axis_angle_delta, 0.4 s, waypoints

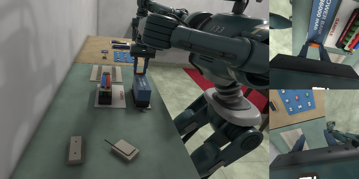R 299 -449 182, 0 0 -100, -100 1 0, 64. L 333 -123 105, 1 0 -100, 100 0 1, 35. Base. Camera 488 665 417, -16 -87 -46, -99 12 11

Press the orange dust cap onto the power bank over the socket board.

right position: 0.1 0.0 -0.1; rotation: 0.35 0.94 -0.06 0.1
left position: 0.0 0.0 -0.1; rotation: 0.98 0.21 0.00 0.6; gripper: 4.6
base: 0.0 0.0 0.0
